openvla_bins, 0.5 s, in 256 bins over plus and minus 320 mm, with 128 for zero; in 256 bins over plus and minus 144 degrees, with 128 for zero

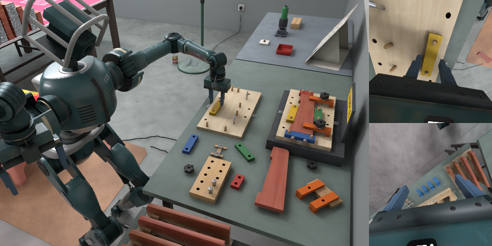R -344 125 715, 4 80 60, 75 -42 51, 110. L 149 -99 1396, 4 79 61, -90 -24 37, 41. Base. Camera 1605, -3 -80 -60

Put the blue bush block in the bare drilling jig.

128 128 128 128 128 128 255 108 147 93 128 126 127 104 128 128 128
